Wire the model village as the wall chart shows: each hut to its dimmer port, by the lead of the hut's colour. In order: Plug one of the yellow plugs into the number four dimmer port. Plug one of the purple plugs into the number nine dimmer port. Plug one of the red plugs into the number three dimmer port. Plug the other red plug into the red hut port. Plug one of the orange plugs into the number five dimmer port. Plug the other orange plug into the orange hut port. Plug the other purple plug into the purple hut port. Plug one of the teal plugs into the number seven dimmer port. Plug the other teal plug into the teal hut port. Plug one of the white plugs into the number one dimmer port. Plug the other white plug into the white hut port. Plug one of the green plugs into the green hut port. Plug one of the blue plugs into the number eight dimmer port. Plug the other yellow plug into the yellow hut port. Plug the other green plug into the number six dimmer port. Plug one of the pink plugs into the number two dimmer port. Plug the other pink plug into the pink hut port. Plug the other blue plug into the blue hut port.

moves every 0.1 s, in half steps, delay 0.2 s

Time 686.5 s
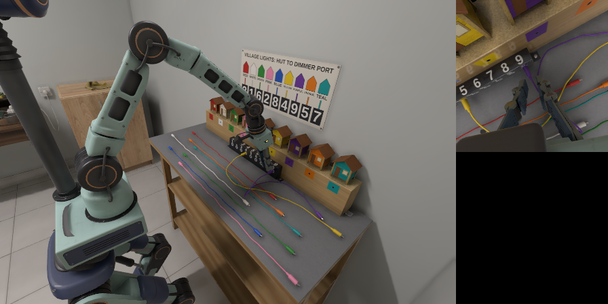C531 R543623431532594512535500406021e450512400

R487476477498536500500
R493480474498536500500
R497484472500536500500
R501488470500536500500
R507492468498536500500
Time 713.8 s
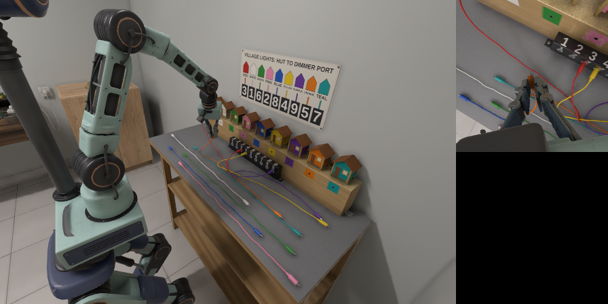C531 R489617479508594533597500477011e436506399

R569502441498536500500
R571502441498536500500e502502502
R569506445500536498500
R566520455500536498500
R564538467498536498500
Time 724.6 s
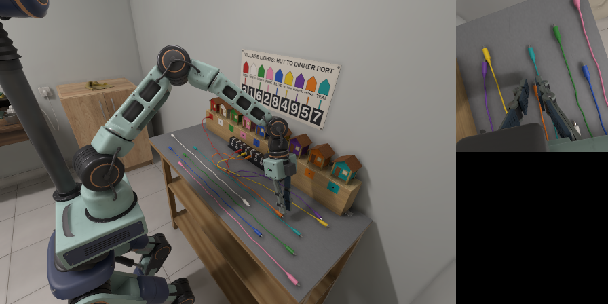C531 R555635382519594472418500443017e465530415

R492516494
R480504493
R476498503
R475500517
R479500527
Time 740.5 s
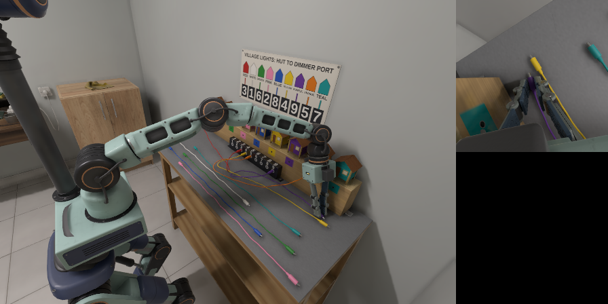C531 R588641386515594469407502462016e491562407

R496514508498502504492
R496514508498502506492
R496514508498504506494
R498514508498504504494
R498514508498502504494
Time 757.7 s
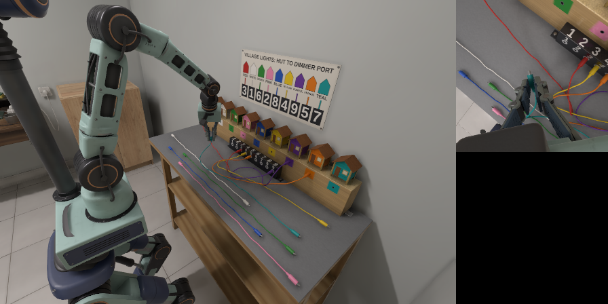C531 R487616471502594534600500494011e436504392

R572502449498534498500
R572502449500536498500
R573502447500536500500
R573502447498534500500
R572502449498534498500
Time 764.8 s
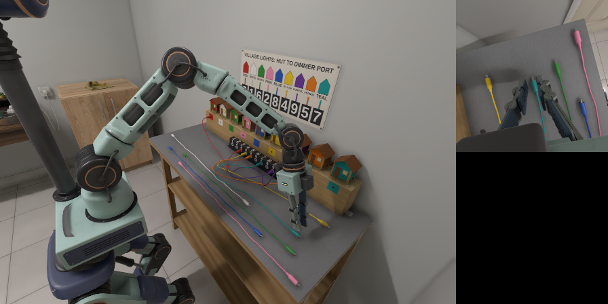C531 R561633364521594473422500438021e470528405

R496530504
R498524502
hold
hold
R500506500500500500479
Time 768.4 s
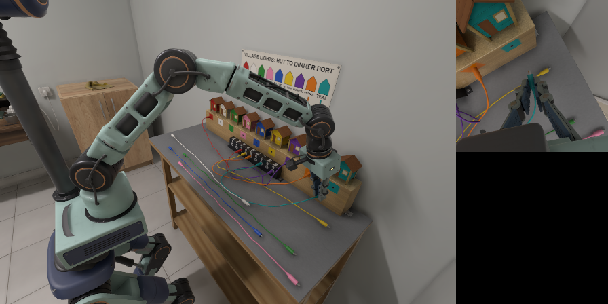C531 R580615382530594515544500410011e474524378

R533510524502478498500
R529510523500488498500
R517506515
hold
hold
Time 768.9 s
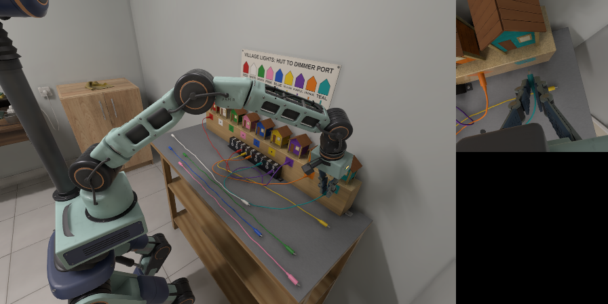C531 R589618388527594521562500421011e485535376

hold
R504498504
R508496510500502498500
R511498513
R512498511
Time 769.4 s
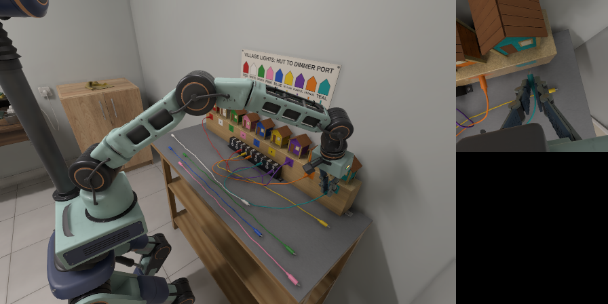C531 R590617389527594521561500421011e485536376

R516500511
R517500513
R519498515
R523496519
R521496517
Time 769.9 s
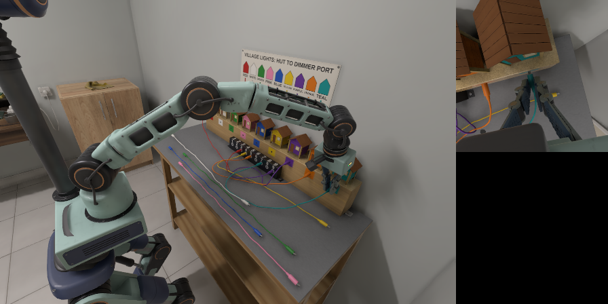C531 R592617391527594520561500421011e487539378

hold
R506500506
R500502500
R498502500
hold
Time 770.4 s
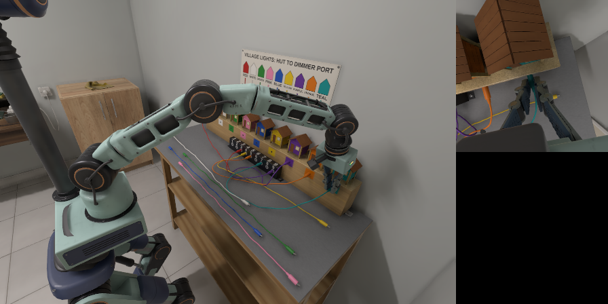C531 R593617392527594520561500421011e488541378

hold
R500500500500500502510
hold
hold
hold
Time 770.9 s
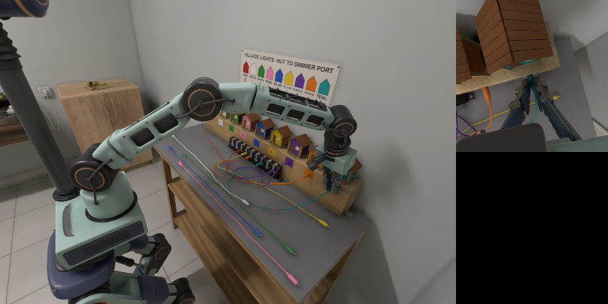C531 R593617392528594521561500421013e487540378

R498498498
R490484494500502500500
R479468485500506500500
R465468474500518498500
R455482468500530500500
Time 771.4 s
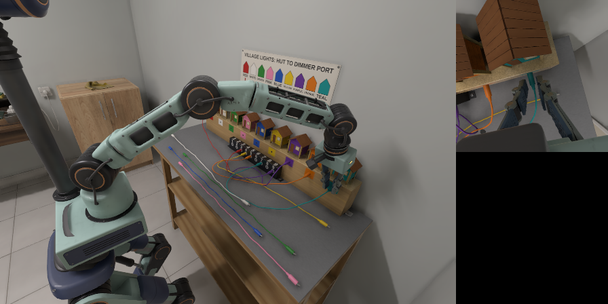C531 R592615391528594521560500420021e487538378

R449492468500534500500
R449496472500534500500
R445498477500536500500
R441500487500536502500
R440502499498534502500
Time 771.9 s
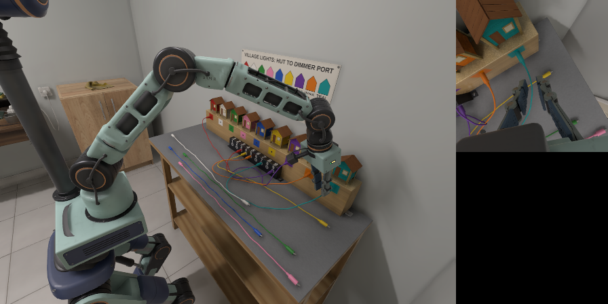C531 R577611382534593511532500405021e471521380

R442504509498534500500
R441506517500536500500
R443508521500536502500
R445508523498534502500
R445506523498534500500
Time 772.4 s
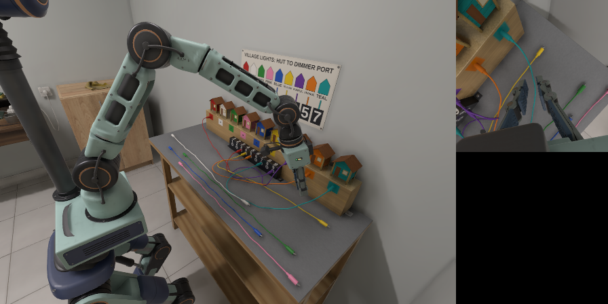C531 R561613385535594500498501400021e457512388

R443506523500536500500
R443508523500536500500
R445512523500534502500
R447516522500534502500
R447520518500536500500
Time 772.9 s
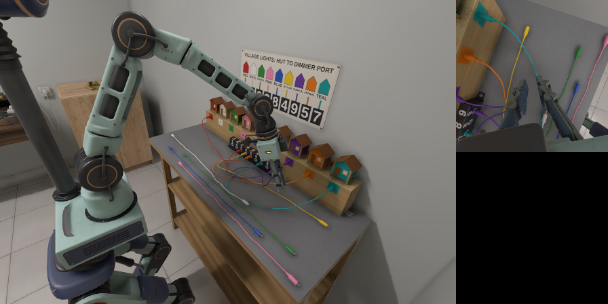C531 R547615391534594490469501405021e447509395

R447524518500536500500e476506541
R449528516500536500500e480510541
R453534514500536502500
R455536510500536500500
R457540510500534500500
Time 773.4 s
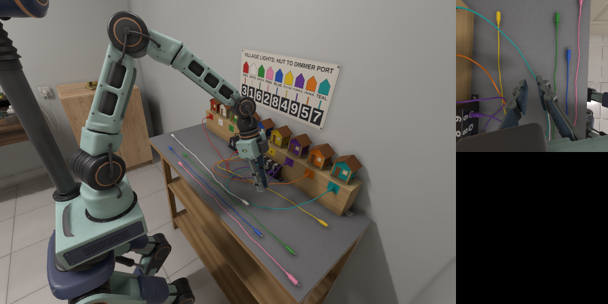C531 R531623396527594479436501423021e439510406

R462536508500526500500
R470528505500518500500
R482516503500510500500
hold
hold
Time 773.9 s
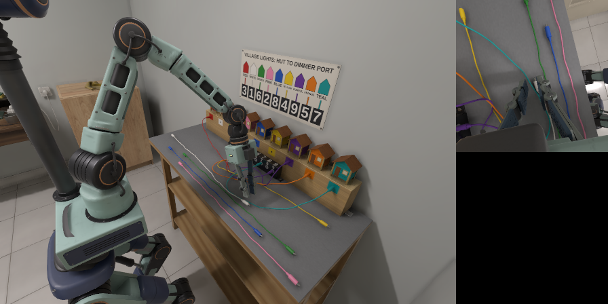C531 R523631398522594473421501438021e438513412

hold
R510512490500492502479
R519526479500486502500
R521536473500484500500
R517538477500484500500
R511534486500490500500
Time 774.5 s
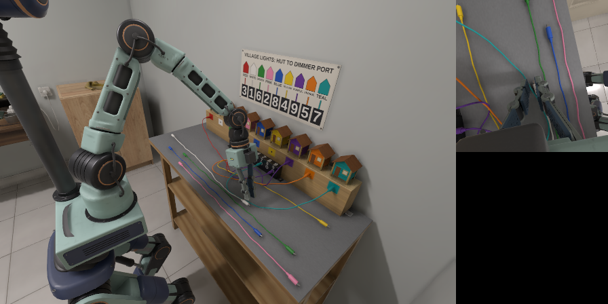C531 R524634395522594474424500435008e441514413

R504526494500496500517
R500514500
R500506500
hold
R498502502
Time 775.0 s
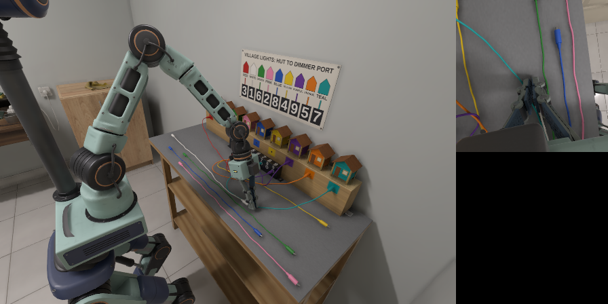C531 R527642392524594475430499429009e447516413

R489500512
R481500521
R475502525
R475502525
R477502523
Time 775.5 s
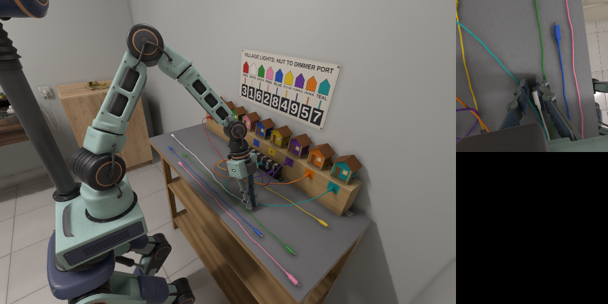C531 R525642394524594476430500429017e445516413

R479504519
R487502511
hold
hold
R500502500502500500483
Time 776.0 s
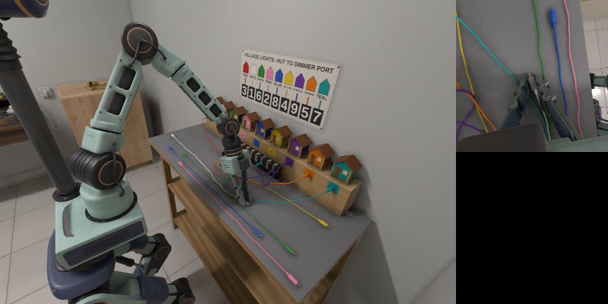C531 R520642399524594475429500429017e440515416

hold
hold
R500502500
hold
hold
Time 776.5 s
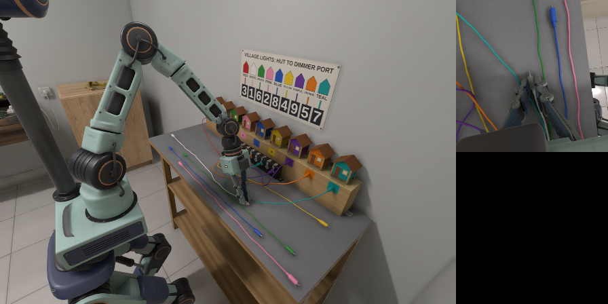C531 R520642400524594476429500429011e440515415

hold
hold
R500478502500496500500
R502454506500490500500
R505436518500482500500
R511428533498474500500
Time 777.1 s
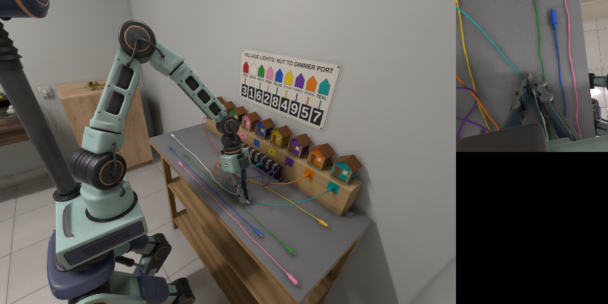C531 R519639400525594477431500427011e439514414

R512424549498468502500
R509428558500466502500
R499442572500466500500
R486460579500466500500
R476478587500466500500
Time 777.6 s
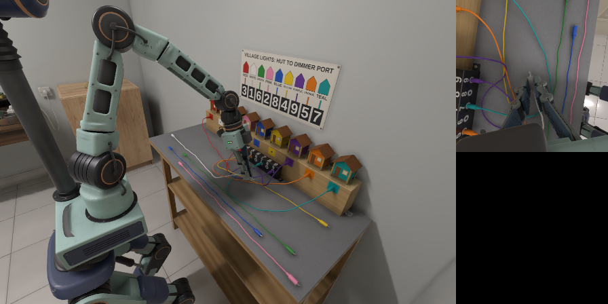C531 R521618414531594485456500410011e429506402

R468494589500466500500
R466502591500464500500
R464502588500466500500
R464502588502466502500
R464502588502466502500
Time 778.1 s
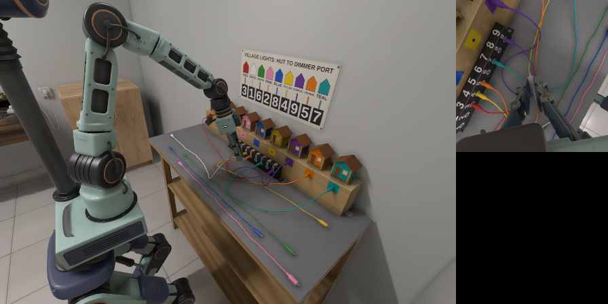C531 R513616438534594495488499401011e425505402

R464504588500466502500
R464502590500464500500
R464502588502464500500
R464502588502466500500
R464504588500466500500
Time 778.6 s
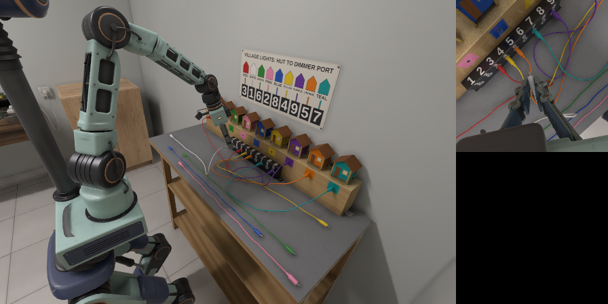C531 R503616462534594507521499402011e424507406

R468508587500466502500
R480524579502466502500
R495544566502468500500
R508558544502472500500
R519562527502474500500
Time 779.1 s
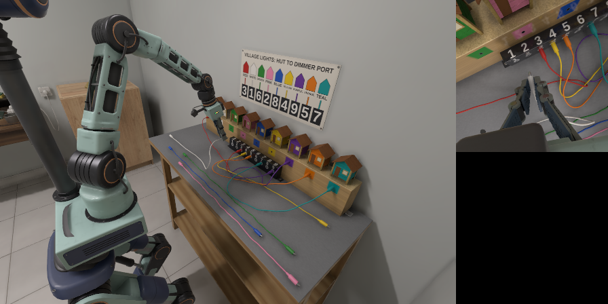C531 R497620483530594516548499412011e426510413

R521556515502482500500
R518544509502492500500
R508524504
hold
R500500498
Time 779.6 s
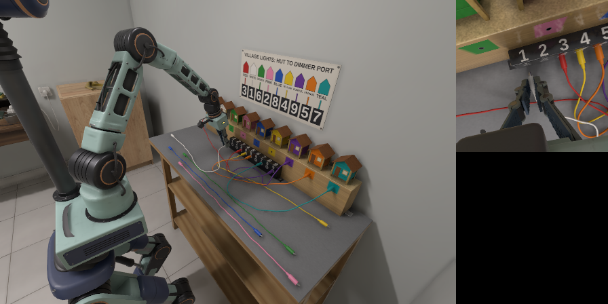C531 R501634489527594521561500421011e435517421

hold
hold
hold
R504502502
R508504506498500502500
R510502508
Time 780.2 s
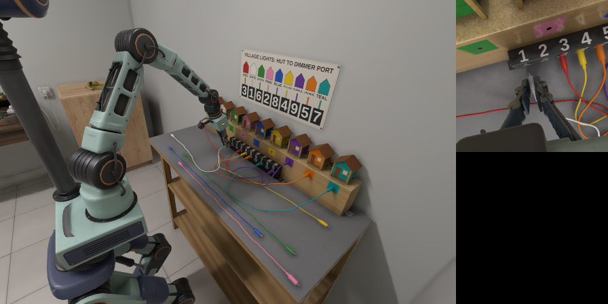C531 R501634489527594521561500421011e435517421

R512500511
R514500511
R517500513
R519498513
R523496515
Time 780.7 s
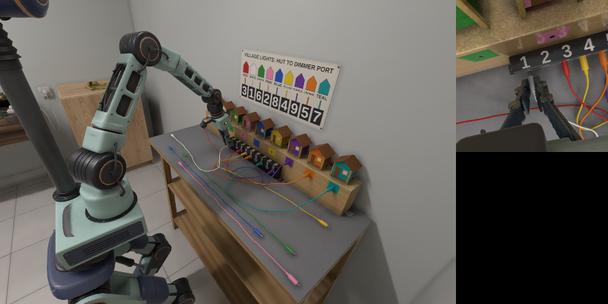C531 R504634491526594520561500421011e438519423

R521496515
hold
R506498502
R498500498
R496500496
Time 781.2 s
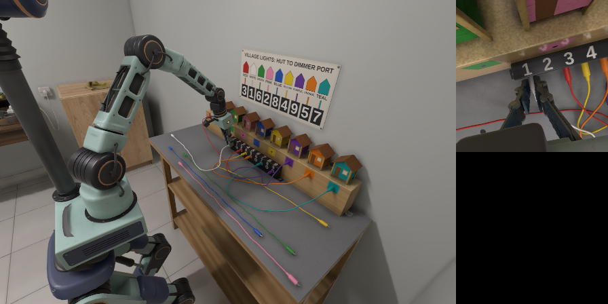C531 R505634493525595519562500421011e440521425

hold
R498500496500502500500
hold
hold
hold
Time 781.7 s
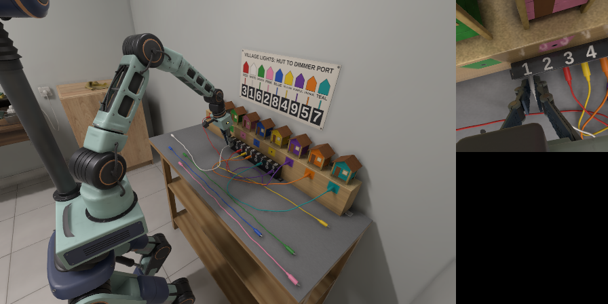C531 R505634493527594521561500421011e439520424

R498500496500500500510
hold
hold
hold
R498496500
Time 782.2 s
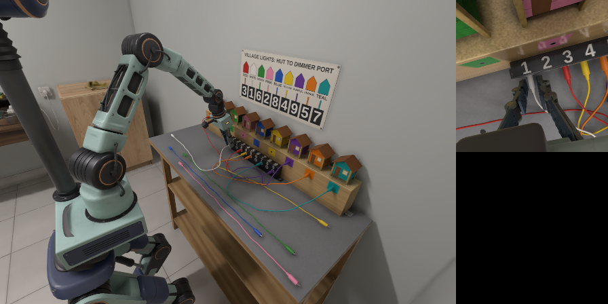C531 R505634492527594521561500421021e438520424

R490480494500498500500
R483460485500494500500
R471446475500482500500
R459442470498470502500
R447444476498466502500
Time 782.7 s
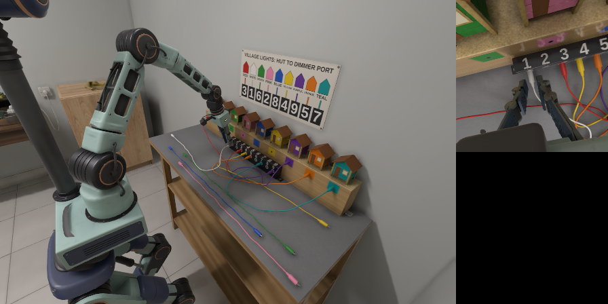C531 R501627489526594523566500425021e436515417

R436454491500464502500
R427472511500464502500
R427488527498464502500
R426498539498464500500
R428500543500464500500
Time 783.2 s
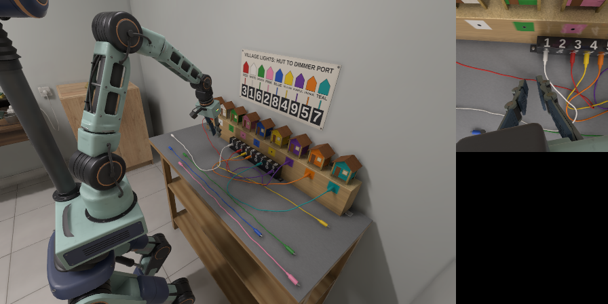C531 R486617488518594529586500449021e432508405

R426502543500464502500e491502512
R428502543500464502500
R428502543500464502500
R430502543500466502500
R428502543500466500500
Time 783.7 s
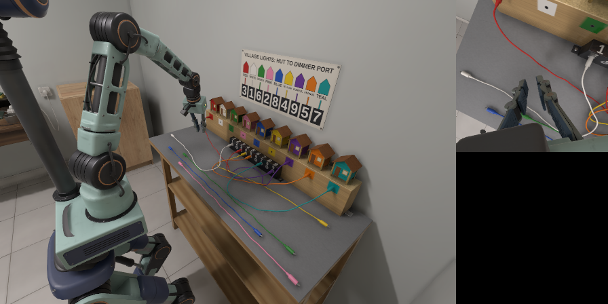C531 R466617499507594533598500481021e429508407

R428502545502464500500
R428502543502464502500
R430502543500464502500
R428502545500464500500
R428504545500464500500
